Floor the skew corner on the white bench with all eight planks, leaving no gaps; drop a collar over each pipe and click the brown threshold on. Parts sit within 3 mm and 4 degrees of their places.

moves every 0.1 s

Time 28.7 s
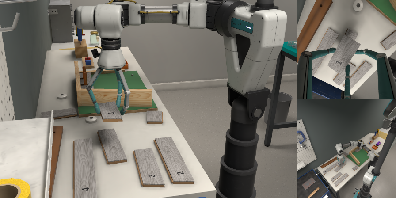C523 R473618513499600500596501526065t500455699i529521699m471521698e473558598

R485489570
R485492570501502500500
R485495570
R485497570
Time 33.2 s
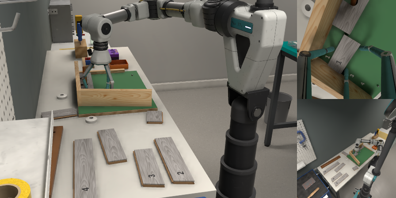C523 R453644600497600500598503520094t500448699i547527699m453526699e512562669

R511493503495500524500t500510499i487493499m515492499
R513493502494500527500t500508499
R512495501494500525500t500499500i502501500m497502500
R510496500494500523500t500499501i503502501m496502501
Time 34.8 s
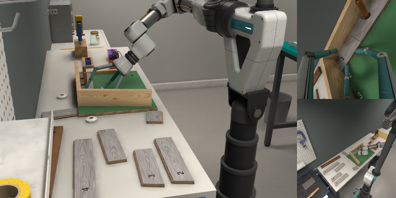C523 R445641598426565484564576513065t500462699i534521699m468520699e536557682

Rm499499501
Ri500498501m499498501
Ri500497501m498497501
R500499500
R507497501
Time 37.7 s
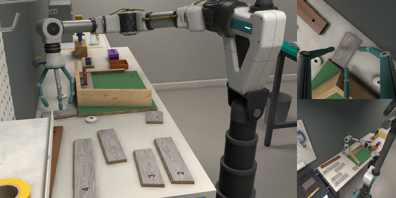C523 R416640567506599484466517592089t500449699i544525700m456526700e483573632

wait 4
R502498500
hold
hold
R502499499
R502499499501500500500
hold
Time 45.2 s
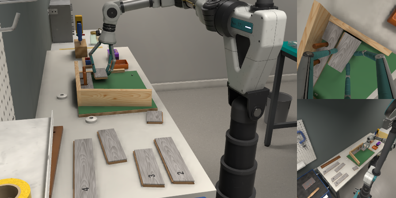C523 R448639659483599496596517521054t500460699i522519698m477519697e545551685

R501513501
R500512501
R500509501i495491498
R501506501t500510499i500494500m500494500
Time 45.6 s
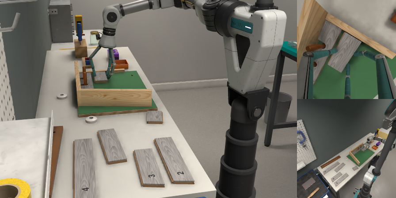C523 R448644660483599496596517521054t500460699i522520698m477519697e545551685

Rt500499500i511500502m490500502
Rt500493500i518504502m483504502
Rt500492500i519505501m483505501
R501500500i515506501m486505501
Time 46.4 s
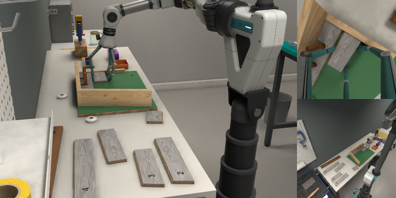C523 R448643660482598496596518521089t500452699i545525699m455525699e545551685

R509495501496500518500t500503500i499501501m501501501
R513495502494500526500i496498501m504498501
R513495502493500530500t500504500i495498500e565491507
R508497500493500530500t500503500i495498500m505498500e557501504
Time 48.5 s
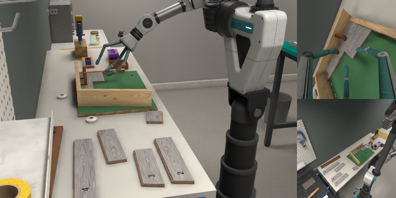C523 R452630646433570476570571511075t500456700i538521700m462521700e581548687

R507469427487494496500m499501500
R507470426487494496500e485504502
R508471426487494496500t500499500i501501500m499501500
R509473425487494495500
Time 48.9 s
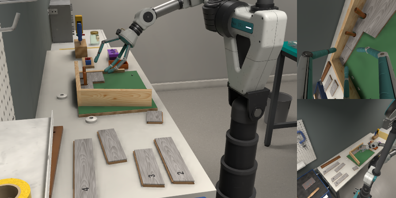C523 R454620620438568461572569505077t500455700i539522700m461522700e576547687

R511476425487494494500t500498500i502501500m499501500
R514480424487493493500e467506500
R516484424488493492500t500498500m498501500e464509500
R519490424489493491500t500499500e458511498
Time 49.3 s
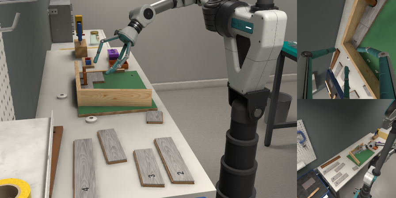C523 R459612594446565447577563500080t500453700i540523700m460523700e565548688

R522494424489493489500t500498500i502501500m498501500e453511495
R524497424490493488500t500499500e450513494
R528499425491492486500t500498500i502501500m498501500
R530499426492492486500
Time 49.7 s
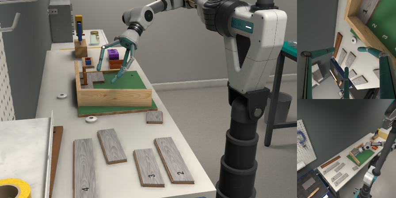C523 R467611567460565435585552500084t500452700i542524700m458524700e547552686

R533499427493492485500t500498500i502501500
R536502429496493486500
R539505430501494486500m499501500
R543510431507496489500
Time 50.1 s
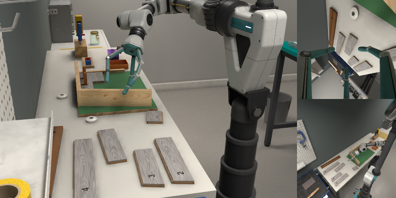C523 R480612542478566429593536505087t500450700i543525700m457525700e524558677

R545514433512498491500
R545518437516500494500m499500500e413515422
R544519440518501496500t500499500i501501500
R543521443521502498500
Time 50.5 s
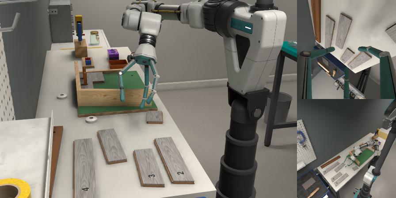C523 R495619521486579440596526512088t500450700i544525700m456525700e494565651

R542522446522502499500
R542524447523502500500
R543526448524502501500
R544527448525502501500e487499366
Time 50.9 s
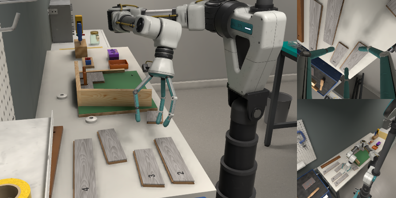C523 R509629504485592464596521516089t500449700i544526700m456525700e474566606

R543527449525502501500e503499373
R541525452523501501500e515500388
R533520462518501500500
R524514473512501500500
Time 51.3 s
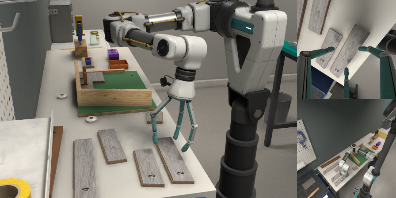C523 R522638489484598491597517519089t500449700i544526700m456525700e477566564

R513507486506501500500
hold
hold
hold
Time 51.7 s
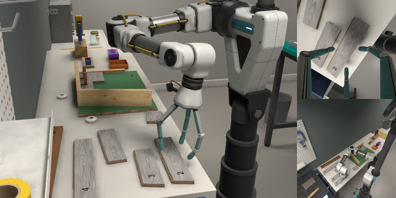C523 R525640486484599497597516519089t500449700i544526700m456525700e480566557

hold
hold
R502499499
R502500499
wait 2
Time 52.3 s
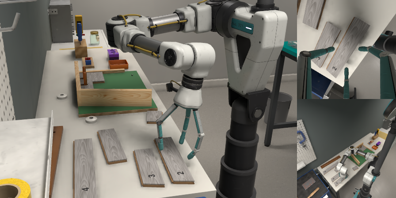C523 R525640486484599496597516519089t500449700i544526700m456525700e480566557

R502500500
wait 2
R501501499
R501508499501499500500
R501517499
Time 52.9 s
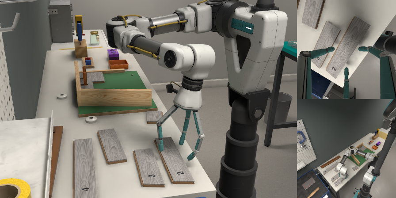C523 R525642486484599497597516520089t500449700i544526700m456525700e480567557

R501521500
R501518500
R500511500
hold
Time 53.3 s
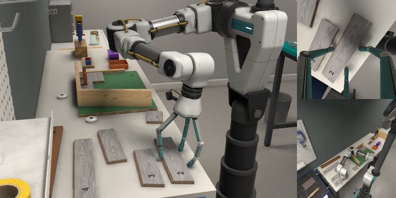C523 R525647487485599497597516520089t500449700i544525700m456525699e480570557

Rt500503500i498499500m503499500
Rt500508500i493496500m507496500
Rt500512500i489494500m511494500
Rt500512500m511494500
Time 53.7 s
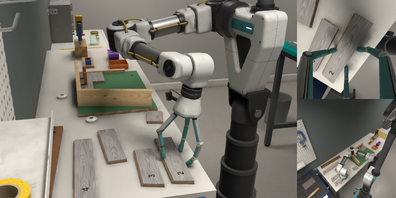C523 R525647487485599497597515520072t500459700i537521699m464521699e480571557

Rt500512500i489494500m510495500
Rt500502500i497499500m502499500
Rt500507498i492495498m508495498
Rt500513497i486491497m514491497
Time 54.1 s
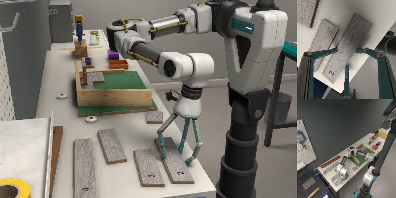C523 R525648487484599497597516520063t500460699i531520699m470520699e480570557

Rt500515497i485490497m515490497
R502498499
R502495499
R501491499
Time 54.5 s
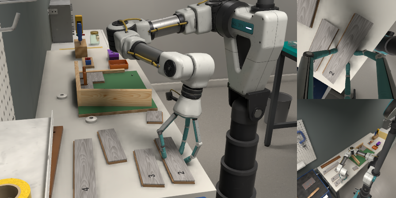C523 R525647486484599497597516520055t500460699i524520698m477520698e480570557

R501486499
R501482500
R502480500
R501485500
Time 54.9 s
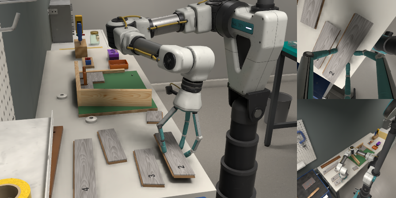C523 R525642486485599497597516520055t500460699i524520698m477520698e480568557

R502491499
hold
hold
hold
R497494508
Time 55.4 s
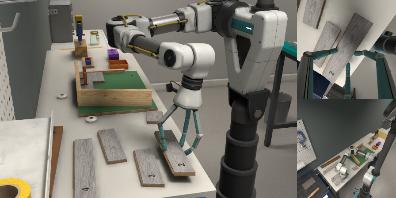C523 R525640486485599497597516520055t500460699i524520698m477520698e480567557

R492487518
R484478533
R479471544
R475467552
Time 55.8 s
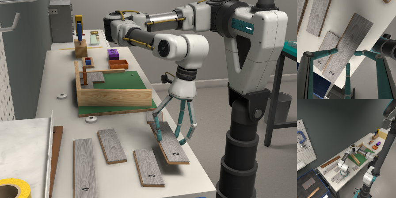C523 R521636493484599497597516520055t500460699i524520698m477520698e476563567

R473467556
R472468557
R472471559
R471474560
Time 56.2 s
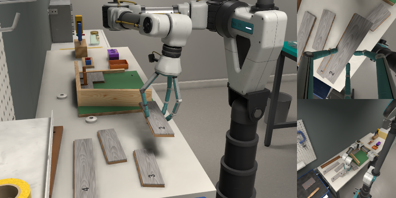C523 R512625513485599496597516520055t500460699i524520698m477520698e473558592

R471478561
R471482562e516491587
R470485562
R470488563
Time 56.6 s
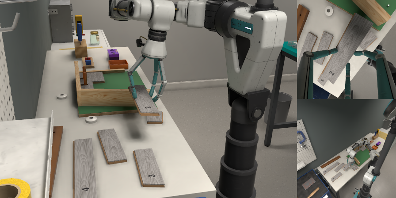C523 R500617537485599496597516520054t500460699i524520698m477520698e477554621

R470491564
R470494564
R470497564
R469498564
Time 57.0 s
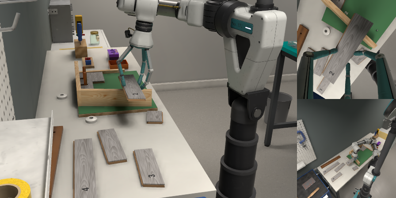C523 R490615557485599496597516520054t500460699i524520698m477520698e492556649

R469498564
R469498564
R470498564
R470498564
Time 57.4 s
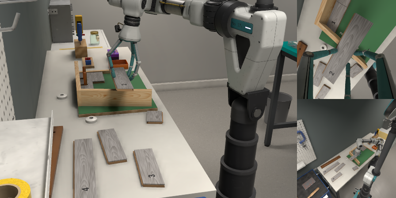C523 R478615582485599496597515520054t500460699i524520698m477520698e511557669

R470499564
R470498564
R470500563
R472509558
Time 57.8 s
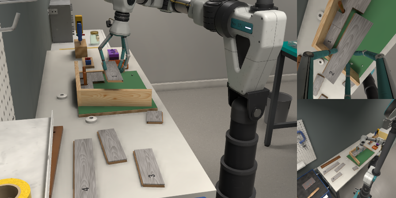C523 R467616605485599496597515520054t500460699i524520698m477520698e528556679

R475521549501500501500
R485537528
R494547507
R502546493
